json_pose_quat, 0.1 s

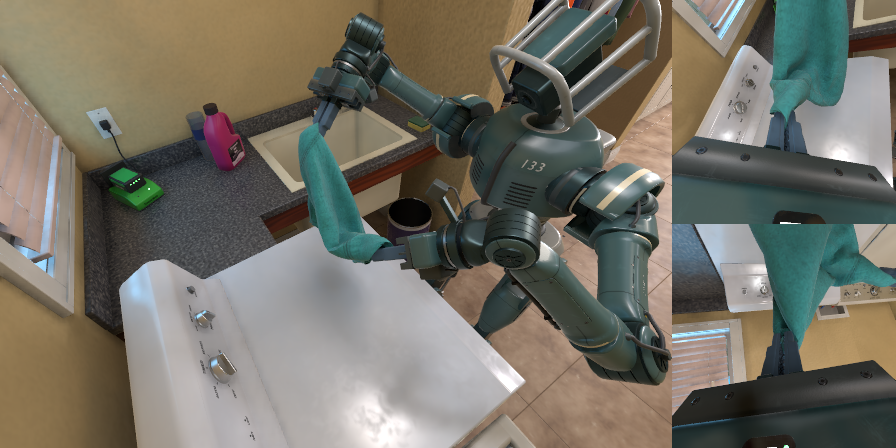R 545 -148 1375, 72 28 -63, -36 93 0, 3. L 558 95 1258, 47 -68 -56, -84 -14 -53, 3. Base. Camera 761 367 1686, -29 -64 -71, -87 48 -8
{"right": {"position": [0.545, -0.148, 1.375], "rotation": [0.422, -0.166, 0.888, 0.077], "gripper": 0.003}, "left": {"position": [0.558, 0.095, 1.258], "rotation": [0.063, 0.595, -0.654, 0.462], "gripper": 0.003}, "base": [0.000, 0.000, 0.000]}

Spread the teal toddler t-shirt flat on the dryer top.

{"right": {"position": [0.548, -0.164, 1.362], "rotation": [0.417, -0.162, 0.891, 0.076], "gripper": 0.006}, "left": {"position": [0.558, 0.102, 1.267], "rotation": [0.006, 0.603, -0.664, 0.441], "gripper": 0.005}}
